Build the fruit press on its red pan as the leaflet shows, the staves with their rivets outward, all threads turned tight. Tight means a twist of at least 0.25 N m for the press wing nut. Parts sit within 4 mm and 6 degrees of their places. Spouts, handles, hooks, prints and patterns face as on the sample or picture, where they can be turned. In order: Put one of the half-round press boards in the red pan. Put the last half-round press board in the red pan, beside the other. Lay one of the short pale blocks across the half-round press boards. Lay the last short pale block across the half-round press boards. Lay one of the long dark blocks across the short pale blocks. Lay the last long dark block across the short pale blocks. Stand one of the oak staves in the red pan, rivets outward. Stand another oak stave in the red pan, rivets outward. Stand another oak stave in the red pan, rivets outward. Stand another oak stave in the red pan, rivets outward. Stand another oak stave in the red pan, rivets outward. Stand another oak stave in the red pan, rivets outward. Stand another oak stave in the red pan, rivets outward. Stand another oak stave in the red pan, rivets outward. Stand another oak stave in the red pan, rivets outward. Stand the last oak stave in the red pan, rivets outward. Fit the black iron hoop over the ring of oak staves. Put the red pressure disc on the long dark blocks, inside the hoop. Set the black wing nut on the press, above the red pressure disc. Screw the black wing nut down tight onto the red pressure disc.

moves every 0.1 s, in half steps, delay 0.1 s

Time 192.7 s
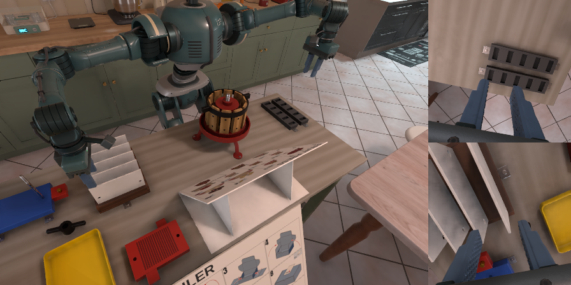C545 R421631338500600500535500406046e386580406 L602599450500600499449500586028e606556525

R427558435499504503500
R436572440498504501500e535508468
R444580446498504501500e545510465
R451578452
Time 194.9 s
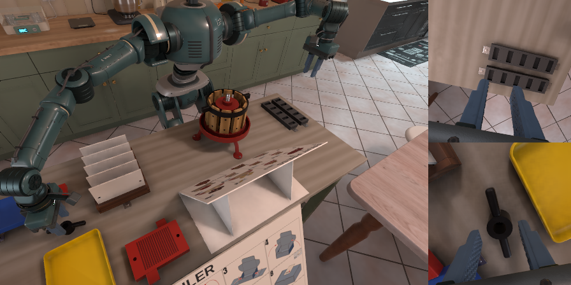C545 R401660319500600500529500404046e405589392 L602599450500600500449500586028e606556525

R500522500
R500528500
R500532500
R500522500
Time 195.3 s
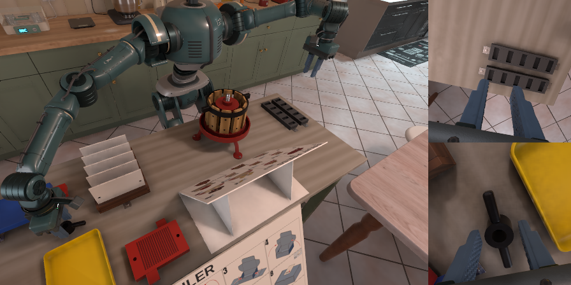C545 R401665319500600500529500404046e407591391 L602599450500600500449500586028e606556525

hold
hold
hold
R500500500498500501460
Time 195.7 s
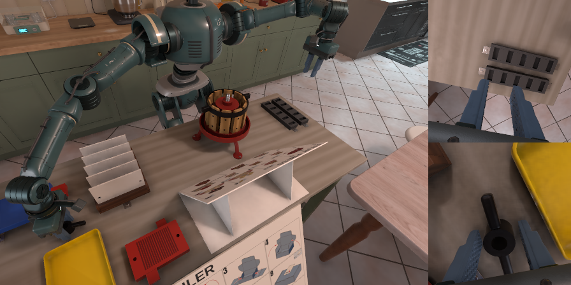C545 R401668319500600500529500404046e409593390 L602599450500600499449500586028e606556525

R500500500498500501460
R500500500500500500460 L500500500
R500500500500500500466
R502496499
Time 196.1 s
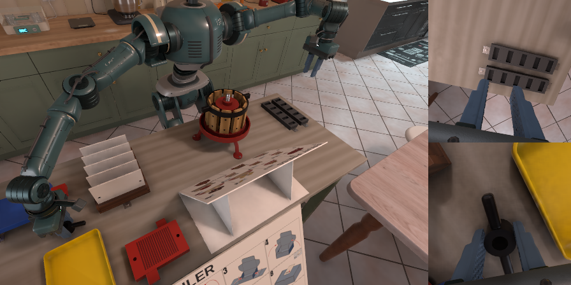C545 R401668319500600500529500404034e408593391 L602599450500600499449500586028e606556525

R500478500
R503454501
R510424509502500499500
R521402518502498499500
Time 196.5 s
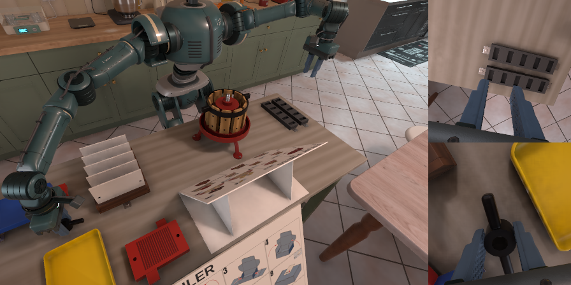C545 R402662319500600500529500404033e405590392 L602599450500600500449500586028e606556525

R536398529500496500500
R551404541500494500500
R563414550502492499500
R569424556501492497500
